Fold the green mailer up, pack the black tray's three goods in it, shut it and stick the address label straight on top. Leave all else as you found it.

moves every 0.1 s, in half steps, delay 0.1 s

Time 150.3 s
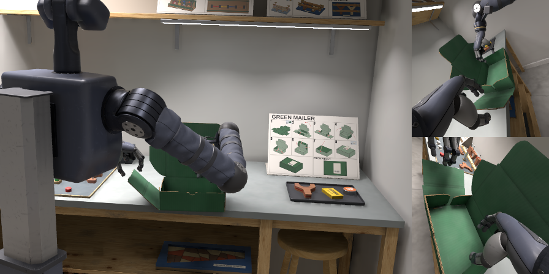C514 R503639654500600500446500584058t515510624i524583625m506583625r490540566l478539560e518606557 L431631648523597512413526459049t515485624i524422626m506422625r490460566l478460559e319601643

R489582501500518500500 L430546484512474479500e417498418
R497582500t500499500 L452562492510486485500e444500435
R500572500 L474568497506496492500
R502552501 L489546501
R500534500 L497516500503500500500
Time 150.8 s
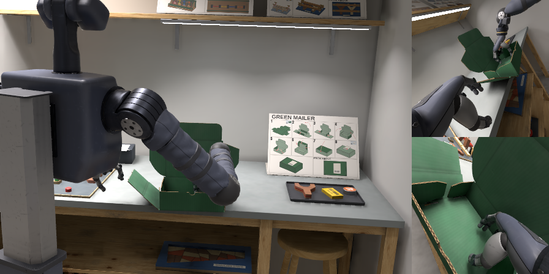C514 R500658654500600500460500592064t515507624i524586625m506586625r490540566l478539560e513613554 L416644644535590525427543447060t515491624i524416626m506416625r490460566l479461560e301602624

R500526500
R501532496
R501534496m500502501
hold
Rt500502501m500503501
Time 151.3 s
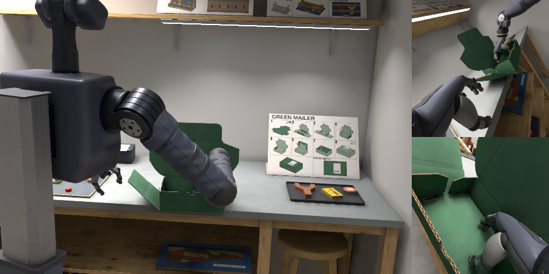C514 R500661654501600501461499592065t515506624i524586625m506585625r490540566l478539560e511614554 L415645644536590526427544447060t515491624i524416626m506416625r490460566l479461560e300603623

L503502505
Rt500503501i500502501m500504501 L506504505
Rm500505501 L520512504
Rt500503501 L538518501
L548504501
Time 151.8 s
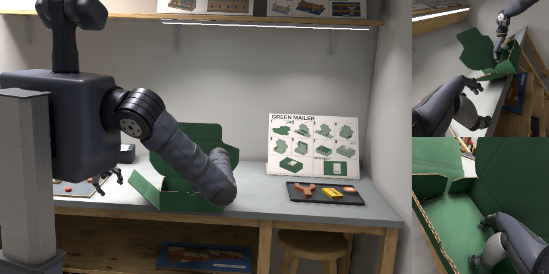C514 R500661654501600501461499592065t515506624i524585626m506585625r490540566l478539560e512614554 L417646644536590526427544447060t515491624i524416626m506416625r490460566l479461560e302605623

Rt500503501 L553484502499498502500
Rt500502500m500501501 L554472504
Rt500506500i500499500m500497500r500500499l501500499 L556468502t500503500i500497500m500497500
R502534494499500502500t501513499i500495499m500494499r500500497l501500497 L560474503e559526523
Rt501519499i499493500m500491499 L564482504t500503500i500497500m500497500
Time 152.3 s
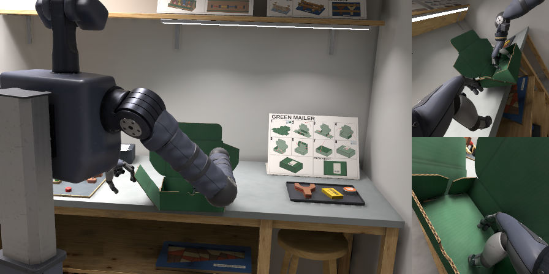C514 R500660654501600501461499592065t515506625i524585626m506587625r490540566l479539559e512614554 L429642643535590527428544447061t515491624i524415626m506415625r490460566l479461560e315614626

Rt501517499m500494499r500500497 L567486504497500503500t500502500i500498500m500498500
R501534496t501512500i499495500m500499500r500500497l500500498 L567488501495502506500t501500500i500500499m500501500
Rt501507500i500497500m500503501l501500498 L563490506494504508500t500499500i500501500m500501500
R501534496t500503500i500498500m500504501r500500497l500500498 L560492509492506509500t500497500i500503500m500503500
Rt500501500m500504500r500501498l500501498 L554490511493510512500t500493500i500503500m500503499l500500499
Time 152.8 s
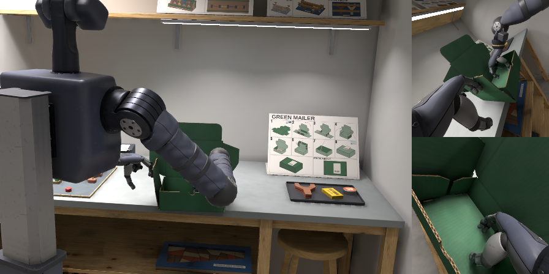C514 R500661654501600501461499592057t515511624i524584625m506580625r490540561l479539556e511614554 L446638643532592524426540446066t515494625i524414625m506413625r490460566l479461560e334620632

Ri500501500 L548490514493512512500t501483499i499507500m500508499r500500497l500500498
Rt500500501m500503500r500501501l500501500 L546498517493516512500t502471495i499514498m500514497l500500497e546476541
Rt500499501r500500502l500500502 L546506517491520514500t502469493i499515498m500517497r500500497l501500497e543472542
Rr500500503 L544516516490522518500t499509501i501496501m500499501r500500502l500500502e542470540
Rm500501500l500499502 L540524515490526518500t498518503i502490502m500495502r500500502l500500502e540468536
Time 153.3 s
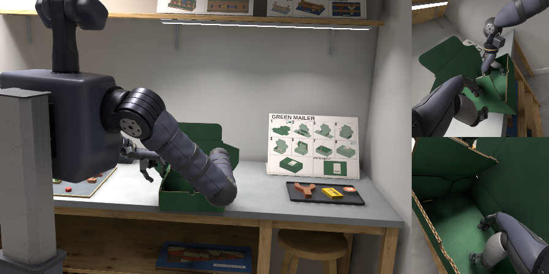C514 R500661654501600501461499592059t515510624i523584625m506584625r490541560l479540554e511614554 L458636646524596514415528455022t517466621i522431623m506428623r490460563l479461557e348616641

Ri500502500r500500502l501499502 L533530517492528519500i503486503
Rt500499500 L527532517493528518500t500504501i502490502m500501501r500500501l500500501
Rr500500502 L521534515494526516500i502493501
Rt500498500l500500501 L516532516494524513500
Rm500501501 L509522511496514507500t500499500i500501500
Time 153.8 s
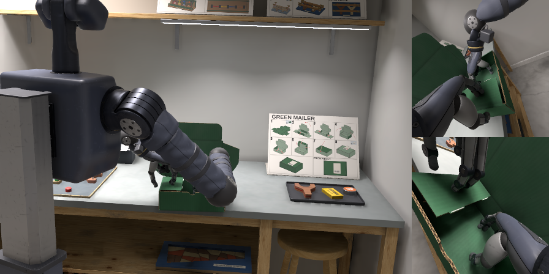C514 R500661654501600501461500592060t515510624i523584625m506585625r491541563l479539557e511614554 L464643648510599503404511476044t515482624i525421626m506425625r491460565l479461559e357608650

Li499504500
Li499505500
Li499503499
L502508504500502503500i499503499
L502520507498510509500t500495499i499504499m500502500
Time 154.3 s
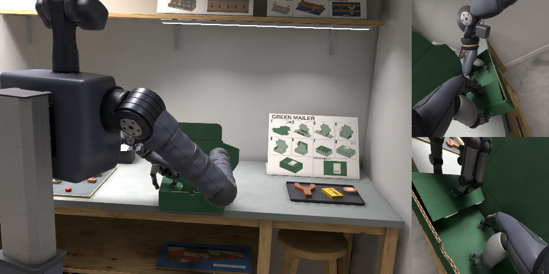C514 R500661654501600501461499592060t515510624i523584625m506585625r491541564l479539558e511614554 L465645649508600502402508482041t515481624i524425626m506426625r491460566l479461560e358607651

L503532513498520514500t501488498i499507499m500505499r499500498l500499498
L501536514497524516500t502477494i499511498m500510497r500500497l501500497
L500534513497522516500t501487497i500506499m500506499r500500497l501500497
L501526511498514514500i500504500m500504500r500500497l500500498
L504520508498508514500t499491499i500503500m500503501r500499498l500499498
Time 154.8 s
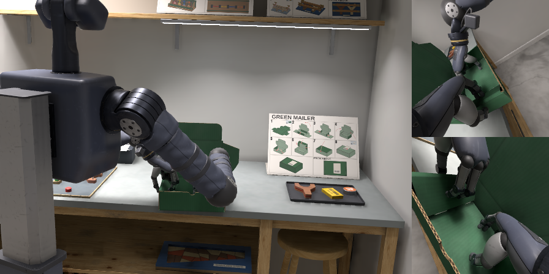C514 R500661654501600501461499592060t515510624i523584625m506585625r491541564l479539558e511614554 L464651651497600500400497498023t516471623i523434624m506433623r490460563l479461557e362603653

L502516507500504513500t499490498i500505499m500504500
L501514506501502511500t500488497i500506499m500505499
L499512504499502510500t500487497i499507499m500505499
L499512504499500510500t500486496m500506499r499499499
L499514504t500485495i499508498m500507498
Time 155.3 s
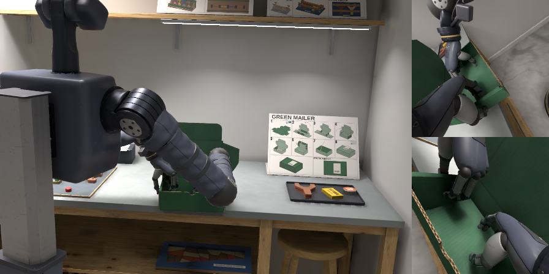C514 R500661654501600501461499592060t515510624i523584625m506585625r491541564l479539558e511614554 L463652651488599500401488503018t516468623i523436624m506435624r490459561l479460555e367601654

Lt501484495l500500499
Lt501482494i499508498m499508498r500500499
hold
Lt501480493i499509497m499509497
Lt501479492i499510497
Lt502478492r500499499l500499499
Lt502477491i499510497m500510496
Lt502476490
L496514505t502475490i499511496m500511496r500500499
L496514505
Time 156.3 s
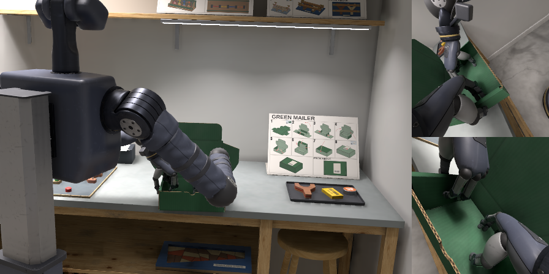C514 R500661654501600501461499592060t515510624i523584625m506585625r491541564l479539558e511614554 L464652651486599501401486503017t516468623i523437624m506436624r490458559l478459553e367601654

Lt502473489i498513496m499512495
hold
Lt503472488m499513495l501500499
L496514505500500503500t503471487i498514495r500499499
L496514505500500500500t503470486m500514494
L495512506499500494500
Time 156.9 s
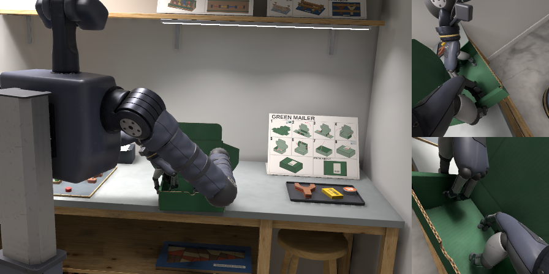C514 R500661654501600501461499592060t515510624i523584625m506585625r491541564l479539558e511614554 L463652651487599501401487503016t516468623i523437624m506436624r490458558l479459552e367601654

L495512506499500492500t504469485i498515494m500515493r500500499
L496512505499500492500
L496510505499498489500t503468485i498517494m499516493l500499499
L496510505499498489500
L498510506499500489500t504468484i499519493m499517492r500499499
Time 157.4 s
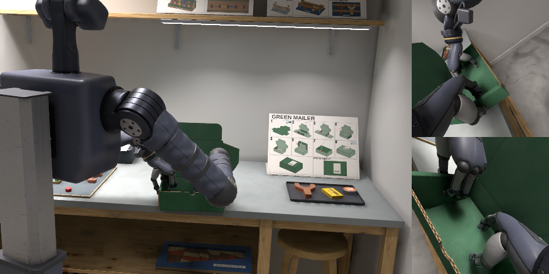C514 R500661654501600501461499592060t515510624i523584625m506585625r491541564l479539558e511614554 L463652651496600500400496503014t516466622i522437624m506436624r490457557l479459552e361603653

L498510506500500487500
L498508506500500487500
L499508504499500486500
L499508504499500486500t503471486
L502506504499498486500
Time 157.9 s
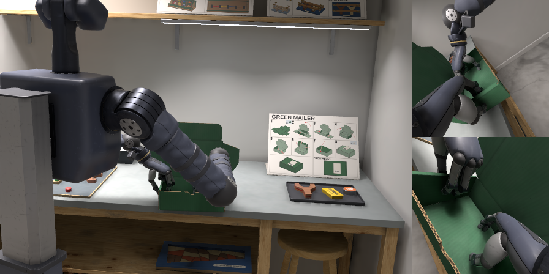C514 R500661654501600501461499592060t515510624i523584625m506585625r491541564l479539558e511614554 L462653651509600500400509504008t516462621i524440624m506440623r490457556l478458551e355605652

L502506504497498487500t503469485i497516494m499513495
L502506504499498492500
Li496516493m500513494
Lm501514492
hold
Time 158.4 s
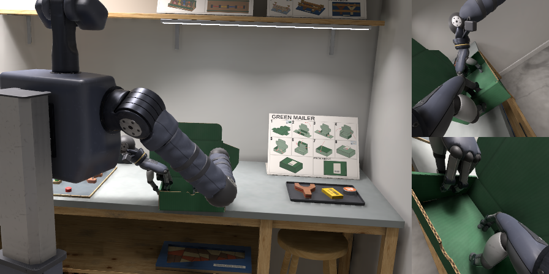C514 R500661654501600501461499592060t515510624i523584625m506585625r491541564l479539558e511614554 L461652651517598500402517503003t516461622i524443624m505442623r490456556l478458551e351607650

L506508505499500502500
L506510505499500507500
L507512504498498514500
L507514504498498514500
L506518505500500513500
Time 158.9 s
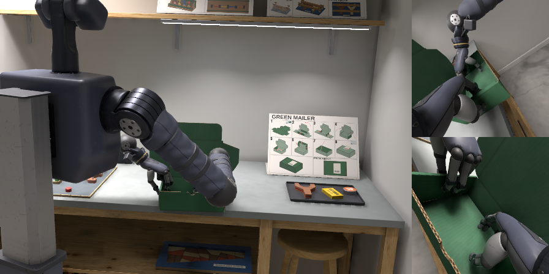C514 R500661654501600501461499592060t515510624i523584625m506585625r491541564l479539558e511614554 L461652651513599500401513503003t516461622i522443624m507442623r490456556l478458551e353606651

L505522504
L505526504499498507500
L503532505
L503534505t504468482m498513493
L502536504499500504500
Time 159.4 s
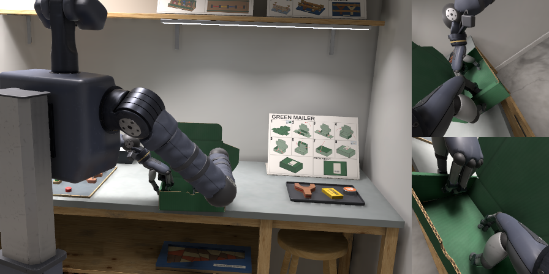C514 R500661654501600501461499592060t514510624i523584625m506585625r491541564l479539558e511614554 L462653651507600500400507503003t516461622i522443624m507443622r490456556l478458551e356605652

hold
L503534505
hold
R504532498l500500501 L503532505
R504524508t501497501i501502500m500501500r499499501 L502524504
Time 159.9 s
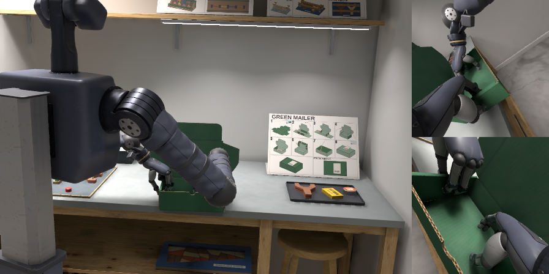C514 R500661654501600502461499592060t514510624i523585625m506585625r491541564l479539558e511614554 L462653651507600501400507504003t516461621i522443624m506443622r490456556l478458551e356605652

R503514518t501496501m500502500 L500514503499500502500
R504506527t501496500i500505500m500505500r500500502l500500501 L501508506500500500500e492496504
R506500531t499498500i500505500r500500501 L503502513500500500500
R505498535500502500500i500505500m500505501 L503502528500502500500
R505498538500504500500 L504502539500504500500
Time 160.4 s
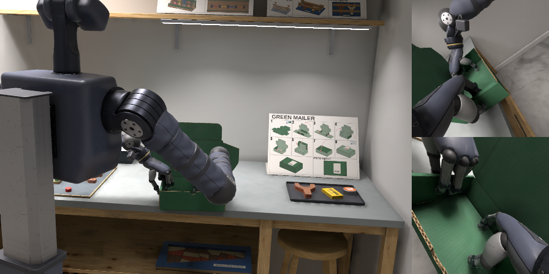C514 R501661659500600500461500592067t515505624i524587625m506587625r490540566l478539559e511614558 L462653652507600501400507504003t516460621i521442624m506442623r490456556l478458551e355604653

R505498538500506500500i500501500m500503501 L501502545501504498500
R505498538500506500500 L501502545500504500500
R505498538500504500500i500499500m500501500 L501502545500504500500
R503500537500504500500m500499499 L504502545500506500500
R503502531500504500500 L504500539
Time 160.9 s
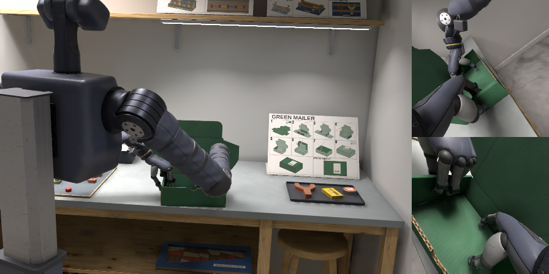C514 R502660669500600500465500593072t515504624i524590625m506591626r490540566l478539560e507612568 L463653663507600500401507508003t516460621i521442624m506442623r490456556l478458551e357601655

R502504520500504500500m500499500 L503500531500504500500t503472486i499516494m500513494
R502506504 L502500517t502479491i500512496m500509496
R501510490 L501498506t501486494i500508497m500506497
R499520486m500499500 L500496500t500495498i499503499m499503499
R499530489 L500492500t499499499i499501499m499501499
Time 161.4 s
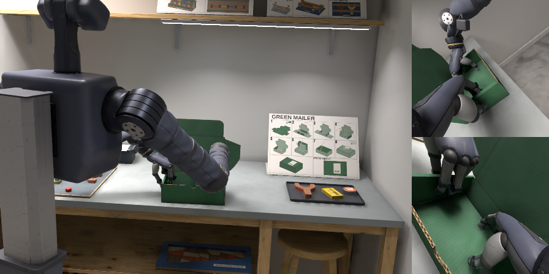C514 R502660673500600501467499594071t515504624i524589625m506591625r490540566l478539560e506611572 L463652670507600500401507512004t516461622i523441625m507442623r490456556l478458551e360600656

R501532490 L498478499t499501499i499499499m499500499
L497462497t500500499i499501499
Rt501501501m501497501 L497454497t500501500i499500500m500500499
L494452498500496500500t500507501i499496500m500496500r500501501l500500501
L487452500499490502500t500514502i500488500m500488500r500502503l500502503
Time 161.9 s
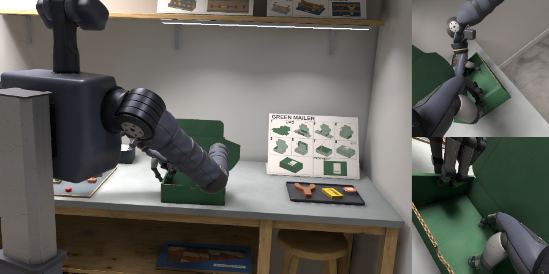C514 R502661672500600501467499594071t514504624i524589625m506591625r490540566l478539560e506611572 L462645669508600500401507511009t516462621i522438625m506439624r490456556l478458551e358597657

Rt501501500 L480456502499480502500t500510502i501491500m501491501r500501503l500501503
R501532490m500496500 L474464507497466503500t499512502i502490501m501490502r500502506l501502505
Rt502502500 L467470511497454503500i502497500m500496501r500500504l500501503
Rm501496501 L462476515499448504500t500509501i501495501m500494501r499500504l500500503
Rm501495501 L459478515498444506500t500504500i500498500m500498500r500500502l500500502e469492500
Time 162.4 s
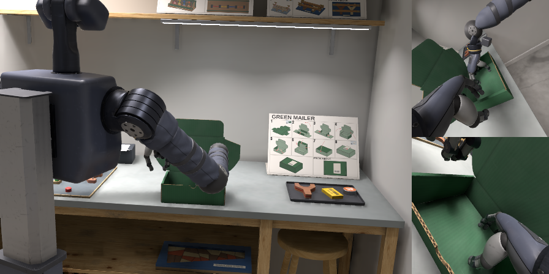C514 R502661672500600501467499594071t514504624i524589625m506591625r490540566l478539560e506611572 L456633670506600501401506487037t515478624i523426625m506426625r490459562l479460556e350594659

L459476515496442505500t500506500i500495500m500495500r500500502
L460476516496442505500t500503500i500497500m500497500
Rt502503501 L460478516496442505500t500506500i500494500m500494500r500501501l500500501
Rm500494501 L465480520497442503500t500504500i500497500m500497500r500501501
L473482527497444503500t500505500i500496500m500496500
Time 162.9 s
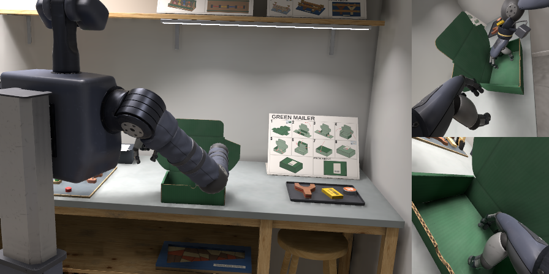C514 R502661672500600501467499594071t515504624i524589625m506591625r490540566l478539560e506611572 L443627673502600501421502439050t515485624i523420625m506420625r490459565l478460558e344593658

L483488533497446503500m500497500r500500501
Rt503503501m501494501 L494490539500448503500t500504500i500496500m500496500l501501501
L498494540500452503500
Rm501493500 L501496527499470502500
Rt502502500m500496500
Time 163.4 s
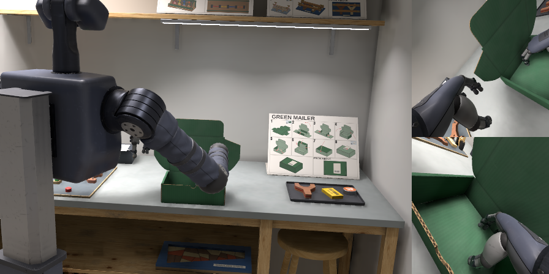C514 R502660673500600501467499594071t515504625i524589625m506590626r490540566l478539560e506611572 L438623681500600500460500408061t515491624i524415625m506415625r490460566l479461560e349594658

Rt501506500i500496500r500500499l501500499 L502502504
Rt501512500i499493501m500494500r500500497l501500497 L503504503502500501500
Rt501514500m500493500
Rt501510500i500498500m500494500r500500497
Rt501506500i500501500m500498500r500500497l501500498 L506504508
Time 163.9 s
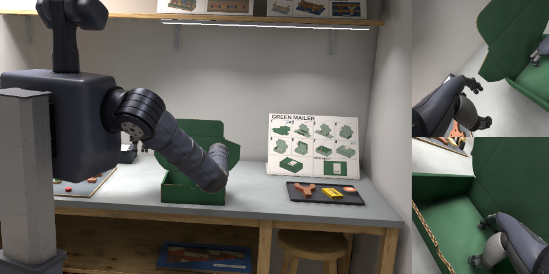C514 R502660672500600501467499594067t514505624i523585626m506588625r490540563l479539557e506611572 L438622683500600501465501406063t515492624i524414625m506414625r490459566l479461560e351594659

Rt501504500m500501500l500500498 L516508534501498498500e509492505
Rt501503500i500501500m500501500r500501498 L529512553505496497500
Rt501502500m500502500l500501499 L541510529504496498500
Rt501501500i500502500r500501501l500501500 L544506487503498500500
Rl500500501 L529502456503500500500
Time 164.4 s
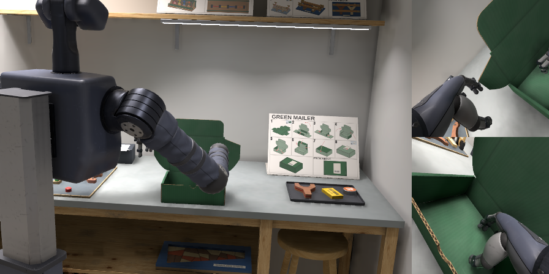C514 R502661672500600501467499594065t514506624i523586625m506586625r490541560l479540555e506611571 L443624689501600503467503406063t515492624i524414625m506414625r490459566l479461560e355594659

Rt501501501r500500502l500500502 L513504441504500498500
Rm500502501r500500502 L513506438508500496500
Rl501500502 L525508442514500496500i501502500
Rr500500502 L546510455518500494500i501504500e535514490
Rt502501500 L563512472525502492500e546510489
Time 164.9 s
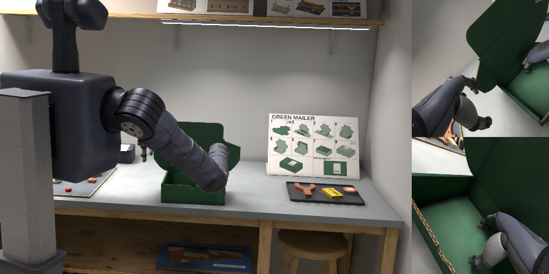C514 R502661672500600501467499594066t513505624i523585625m506586625r490541563l478540557e506611571 L448624674504599510467511406064t515492624i523412625m506414625r490459566l479461560e361598657

L570512491529502490500i501503500e550510487
L571514505529500490500e553508487
Ri500503500 L571514515528494492500i501500500
L567514522526486493500
Rl500499501 L556510526519484495500i502498500
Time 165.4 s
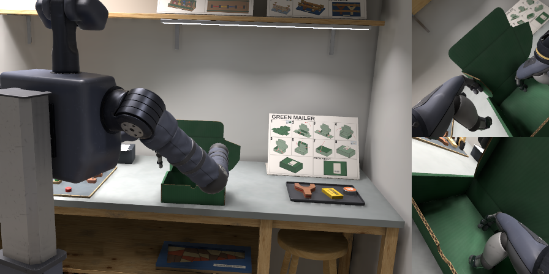C514 R502661672500600501467499594066t514505624i523585625m506586625r490541564l479540558e506611571 L465627672511593534471536411062t515492624i523417625m506414625r490459566l479461560e374601653

L541508526511484496500
L525506526504490498500i501497500
Rt501500500 L513504519499498502500
R501524496t501499500i500503500m500502500r500500501 L491498489486506504500i500497500
R501516496497498500500t501498500i500504500m500503500 L475494458474510507500i501496500e475500511
